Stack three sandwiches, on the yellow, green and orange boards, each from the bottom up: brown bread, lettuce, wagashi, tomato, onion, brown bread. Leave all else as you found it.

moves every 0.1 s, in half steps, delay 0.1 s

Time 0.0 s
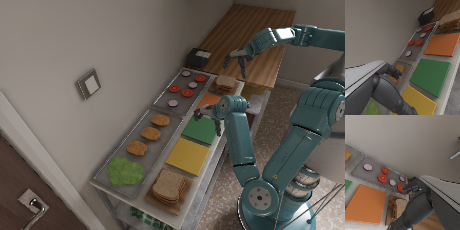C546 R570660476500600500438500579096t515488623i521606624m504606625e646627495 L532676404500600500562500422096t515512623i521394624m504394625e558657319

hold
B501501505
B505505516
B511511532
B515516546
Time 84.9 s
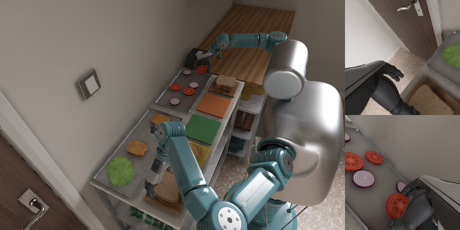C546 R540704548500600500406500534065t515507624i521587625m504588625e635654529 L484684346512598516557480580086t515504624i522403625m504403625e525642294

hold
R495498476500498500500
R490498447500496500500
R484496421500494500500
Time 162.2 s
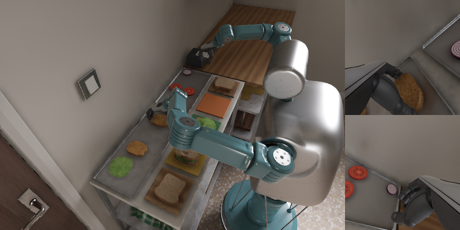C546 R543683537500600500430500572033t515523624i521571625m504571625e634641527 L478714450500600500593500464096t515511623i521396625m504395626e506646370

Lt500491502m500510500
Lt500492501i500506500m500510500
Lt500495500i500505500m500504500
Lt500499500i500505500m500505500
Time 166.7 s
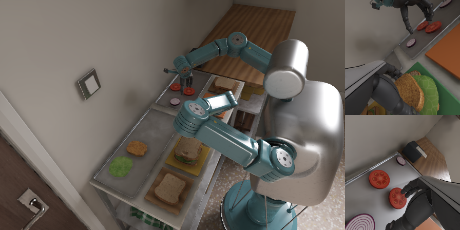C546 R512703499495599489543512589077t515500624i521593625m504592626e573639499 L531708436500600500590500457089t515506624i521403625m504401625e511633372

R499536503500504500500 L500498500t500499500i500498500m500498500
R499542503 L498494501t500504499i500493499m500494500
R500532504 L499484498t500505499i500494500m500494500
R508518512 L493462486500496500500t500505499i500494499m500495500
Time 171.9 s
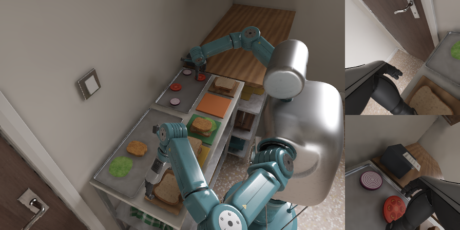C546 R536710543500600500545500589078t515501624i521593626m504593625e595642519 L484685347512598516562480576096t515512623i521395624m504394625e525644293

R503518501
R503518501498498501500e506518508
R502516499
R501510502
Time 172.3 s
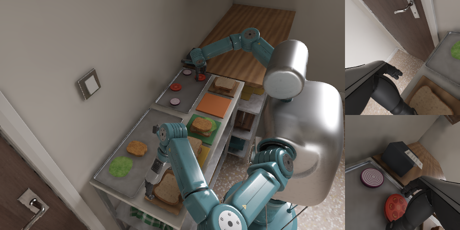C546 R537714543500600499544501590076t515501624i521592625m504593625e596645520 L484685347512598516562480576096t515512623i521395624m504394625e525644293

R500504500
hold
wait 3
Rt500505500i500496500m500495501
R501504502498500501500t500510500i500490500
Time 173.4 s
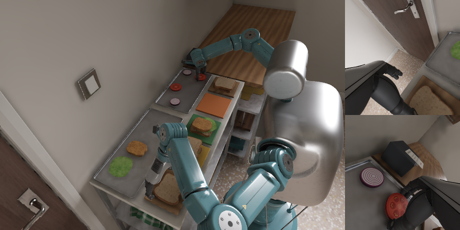C546 R537714544499600499544501590066t515507624i521587625m504589625e596645521 L484685347512598516562480576096t515512623i521395624m504394625e525644293

Rm500495500
Rm500495500
Rt500502500i500499500m500499500
Rt500506500i500496500m500498500
Rt501507500i500495500
hold
Rt501507500
Rt500507500m500497500
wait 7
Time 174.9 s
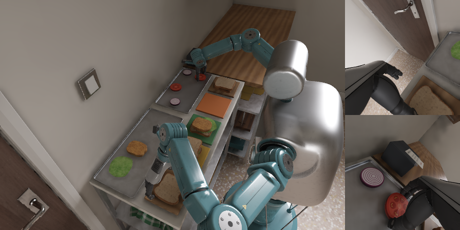C546 R537714543499600499544501590063t515509624i521587625m504587625e596645521 L484684347512598516562480576096t515512623i521395624m504394625e525644293

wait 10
R499502498505500496500
R498500496514500491500
R498494496520500490500i499495500
R502492499522498489500
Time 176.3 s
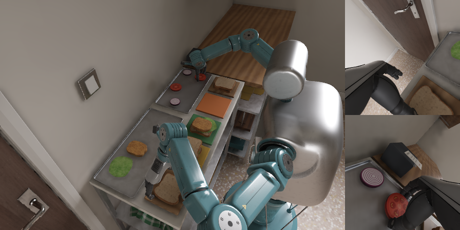C546 R537713543503600507544492589062t515509624i521586625m504586625e593645519 L484685347512598516562480576096t515512623i521395624m504394625e525644293

R508494512514500493500 L500500500
R512496525i500495500
R516498532
R514500529t500507500m500498500
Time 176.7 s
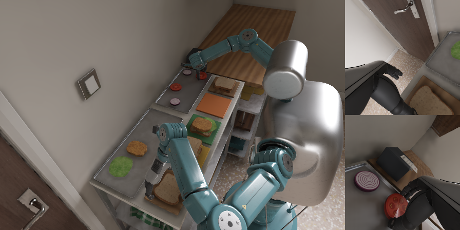C546 R539712547507599513544485589061t515509624i521585625m504586625e594644519 L484684347512598516562480576096t515512623i521395624m504394625e525644293

R506500517
hold
R500500500
Ri500495500m500498500
hold
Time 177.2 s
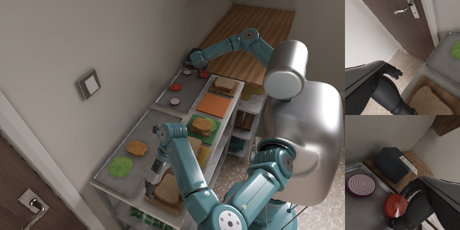C546 R540712550506599513544485589060t515510625i521584625m504585625e595644520 L484685347512598516562480576096t515512623i521395624m504394625e525644293

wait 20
R501502502
R504502509t501504500i500497500m500499500
R508500516498500501500t500498500i500503500m500504500
R507496514t500491500i500509500m500508500
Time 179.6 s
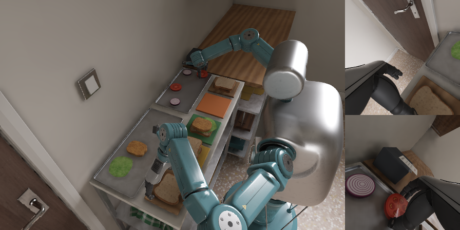C546 R541712551506599513544486589062t515508625i521585625m504586625e596645520 L484685347512598516562480576096t515512623i521395624m504394625e525644293

R504494507498498501500t500490500i500509500m500509500
R499490498493488504500t500491500i500507500
R498488492487478504500t500496500i500503500
R498486492483474506500e540504518
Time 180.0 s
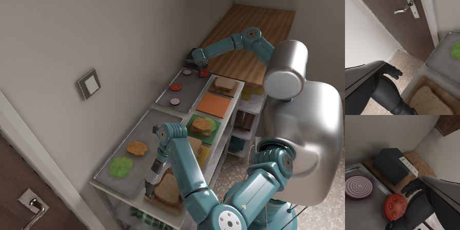C546 R541711551504600508537491592082t515498625i521595626m504595625e600643522 L484685347512598516562480576096t515512623i521395624m504394625e525644293

R496488493483468506500e550508520
R498494496488438503500
R499498498495406503500
R502498499498390501500
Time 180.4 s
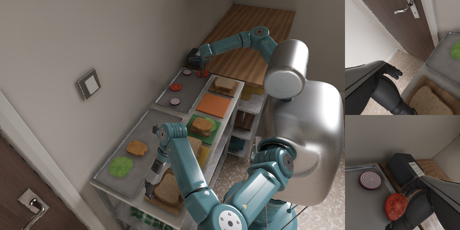C546 R540709550500600500495500600082t515498625i521595626m504595625e614645527 L484685347512598516562480576096t515512623i521395624m504394625e525644293

R502500499500386500500
R500500500501390502500
R500500500499398503500
R502500504499420503500
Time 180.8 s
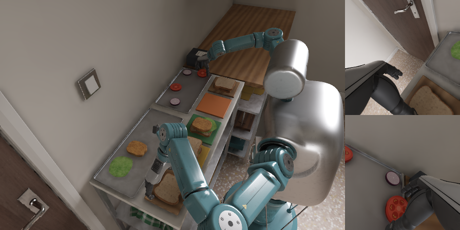C546 R541709550501600500426501567082t515498625i521595626m504595625e631650529 L484685347512598516562480576096t515512623i521395624m504394625e525644293

R503504505501444502500e521508501
R504510507500460500500
R504512509500466500500
R504516507500476500500
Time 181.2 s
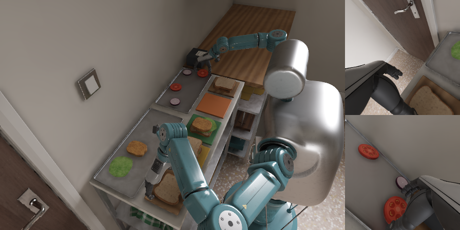C546 R541711551500600500408500539082t515498625i521595626m504595625e635652529 L484685347512598516562480576096t515512623i521395624m504394625e525644293

R501522502
R500518500
hold
R500502500
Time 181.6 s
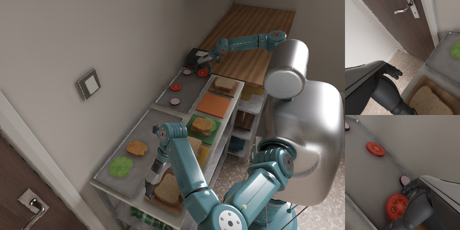C546 R542714551500600500406500534082t515498625i521595626m504595625e634653529 L484685347512598516562480576096t515512623i521395624m504394625e525644293

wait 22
Rt500499500m500499500
Rt500505500i500495500m500494500
Rt500510500i500489500m500488500
Rt500510500i500489500
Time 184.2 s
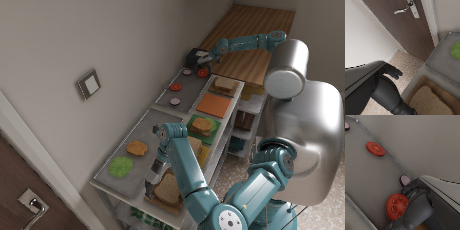C546 R542714551500600500406500534072t515503625i521590626m504589625e634653529 L484685347512598516562480576096t515512623i521395624m504394625e525644293

Rt500508500i500496500m500495500
Rt500503500i500496500m500497500
Rt500502500i500498500m500499500
Rt500503500i500497500m500498500
hold
hold
Rt500504500
hold
hold
Rt500504500m500497500
Ri500497500
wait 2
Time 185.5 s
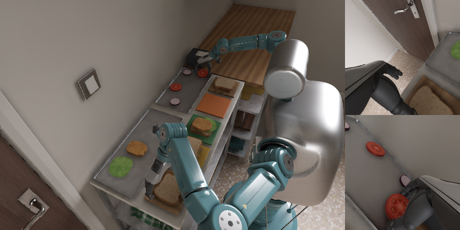C546 R542714551500600500406500534065t515505624i521585626m504585626e634653529 L484685347512598516562480576096t515512623i521395624m504394625e525644293

Rt500505500
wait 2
Ri500497500
R500494500
R500486500
R499472498
R498462492
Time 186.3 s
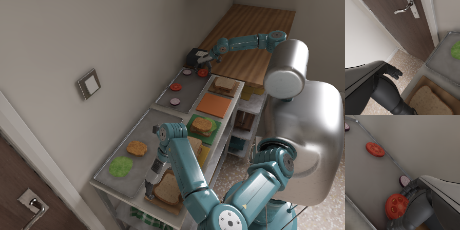C546 R541712551500600500406500534065t515505624i521585626m504585626e635653529 L484685347512598516562480576096t515512623i521395624m504394625e525644293

R497462481
R499466470
R498478472
R497488486
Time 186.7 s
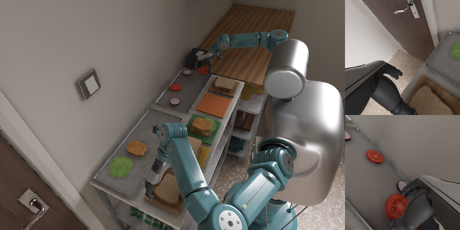C546 R541705547500600500406500534065t515505624i521585626m504585626e636651529 L484685347512598516562480576096t515512623i521395624m504394625e525644293

R500498496
hold
hold
hold
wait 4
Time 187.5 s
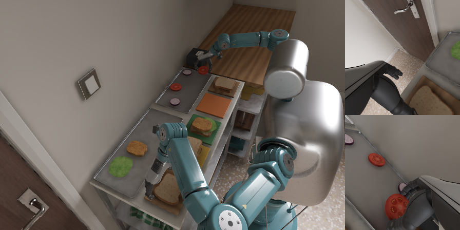C546 R541704546500600500406500534065t515505624i521585626m504585626e636651529 L484685347512598516562480576096t515512623i521395624m504394625e525644293

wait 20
R497498475
R493496445e501490497 Le500502500
R491494418e497488499
R491494400500498500500e490486498
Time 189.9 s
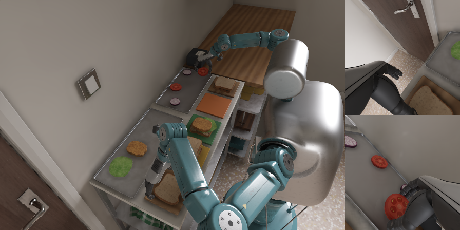C546 R540704539500600500406500535065t515505624i521585626m504585626e636650529 L484685347512598516562480576096t515512623i521395624m504394625e525644293

R491494391e481484498
R489494387500496500500e472480498
R489494387e461480497
R489494387497498499500e450474493
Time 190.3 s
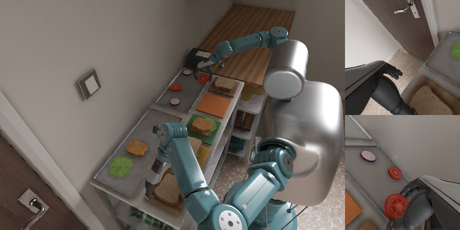C546 R538702516500600501406500533065t515505624i521585626m504585626e630646528 L484685347512598516562480576096t515512623i521395624m504394625e525644293

R489494387497498499500e445468491
R489494387500496500500
R489494387500496500500
R489494387
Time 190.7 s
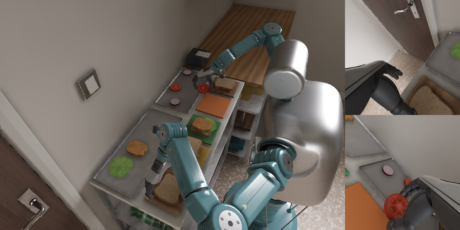C546 R536701495500600501405500531065t515505624i521585626m504585626e621641527 L484685347512598516562480576096t515512623i521395624m504394625e525644293

R489494387497498499500e414464464
R489494387497496499500e410462453
R489494387
R489494387500498500500
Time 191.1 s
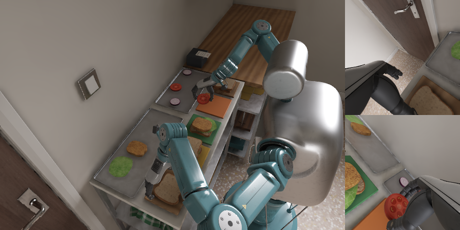C546 R533700469500600500404500529065t515505624i521585626m504585626e598632517 L484685347512598516562480576096t515512623i521395624m504394625e525644293

R489496387500498500500
R489498390
R489504401500498500500e427482422
R493514417
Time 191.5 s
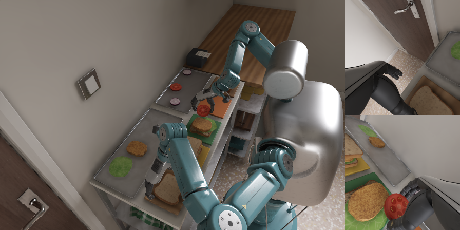C546 R531699448500600500404500528065t515505624i521585626m504585626e584629505 L484685347512598516562480576096t515512623i521395624m504394625e525644293

R494524447
R497530475
R499522494
hold
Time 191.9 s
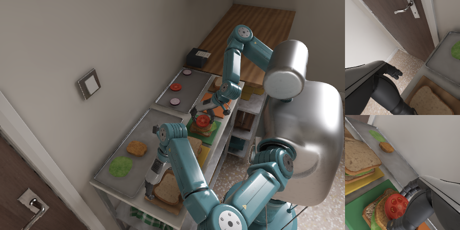C546 R530704435500600500404500527065t515505624i521585626m504585626e573630494 L484685347512598516562480576096t515512623i521395624m504394625e525644293

hold
hold
hold
hold
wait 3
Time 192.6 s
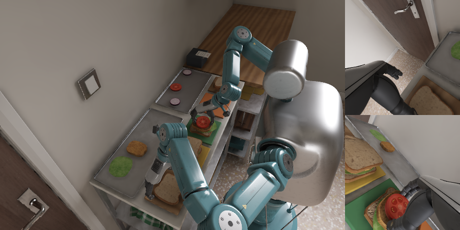C546 R530704435500600500404500527065t515505624i521585626m504585626e573630495 L484685347512598516562480576096t515512623i521395624m504394625e525644293

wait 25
Rt500503500i500499500m500499500
R500498500t500499500i500504500m500504500
Rt500495500i500508500m500508500
Rt500495500i500508500m500508500
hold
hold
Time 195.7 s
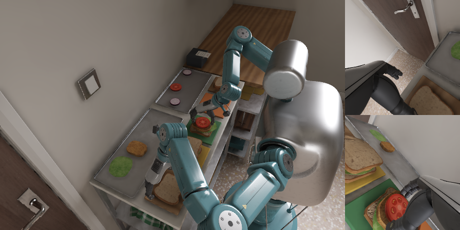C546 R530704435500600500404500527078t515500624i522593626m504594626e574629495 L484685347512598516562480576096t515512623i521395624m504394625e525644293

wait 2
R500496500
R498488501
R489474514
R478462533
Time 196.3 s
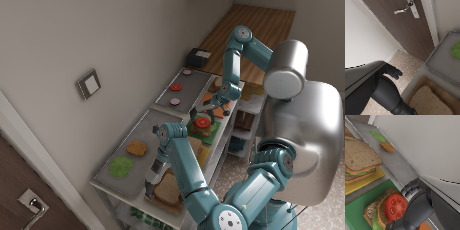C546 R530703436500600500404500527079t515500624i522594626m504594626e575628496 L484685347512598516562480576096t515512623i521395624m504394625e525644293

R462470559
R446490580
R438506592
R437512595e526526541
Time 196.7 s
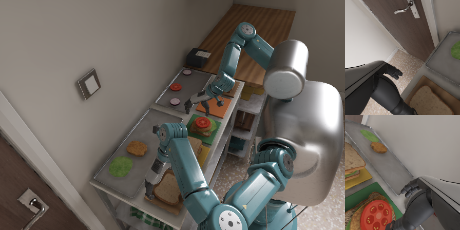C546 R523698446500600500404500527079t515500624i522594626m504594626e580629502 L484685347512598516562480576096t515512623i521395624m504394625e525644293

R437512595501500502500e525526537
R437510595e519526529
R437512595e512522521
R438512592499500503500
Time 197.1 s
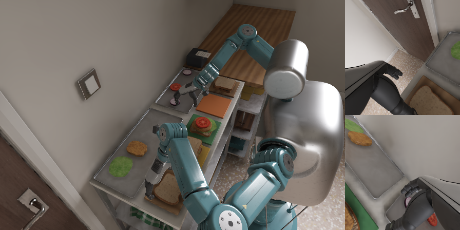C546 R508700469500600500404500527079t515500624i522594626m504594626e585636511 L484685347512598516562480576096t515512623i521395624m504394625e525644293

R445518583
R454524569501500502500
R470520544
hold
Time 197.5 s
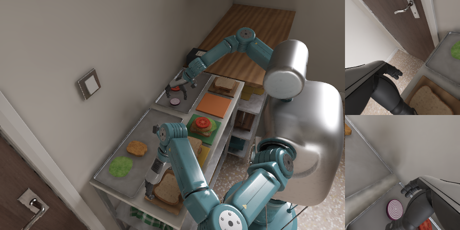C546 R497705485500600500404500527079t515500624i522594626m504594626e585641512 L484685347512598516562480576096t515512623i521395624m504394625e525644293

hold
hold
R500500500
hold
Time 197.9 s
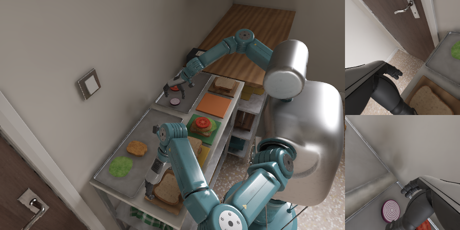C546 R497705486499600500404499527079t515500624i522594626m504594626e585641512 L484685347512598516562480576096t515512623i521395624m504394625e525644293

hold
R500512500t500503500i500499500m500498500
R500526500t500506500i500496500m500496500
R500536500
R500536500i500496500m500495500
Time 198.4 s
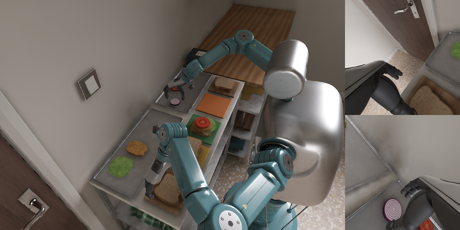C546 R497709486499600500404499527071t515504624i521591626m504591626e584644512 L484685347512598516562480576096t515512623i521395624m504394625e525644293

R500532500t500503500i500499500m500499499
R500524500t500511500i499494500m500496499
Rt500502500i500499500m500499500
R500504500t500498500i500499500
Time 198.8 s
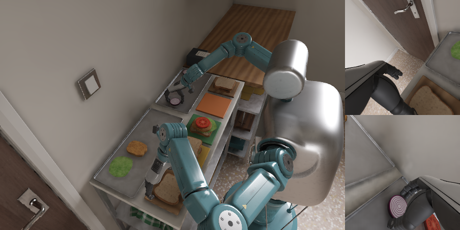C546 R497714486499600500404499527061t515510624i521586626m504587625e583646513 L484685347512598516562480576096t515512623i521395624m504394625e525644293

Rt500495500
Rt500495500
hold
Rt500499500
Rt500501500m501499500
Rt500507500i500494500m500493500
R500502500t500512500i500489500m500489500
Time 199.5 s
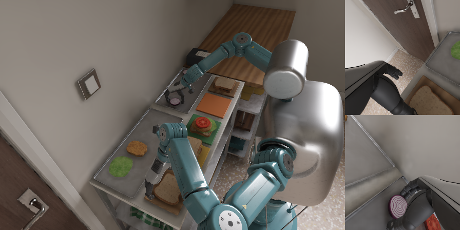C546 R497714486499600500404499527065t515506624i521586626m504586625e583646513 L484685347512598516562480576096t515512623i521395624m504394625e525644293

Rt500504500i500498500m500499500
Rt500506500i500498500m500499500
Rt500506500i500498500m500499500
R498504501
hold
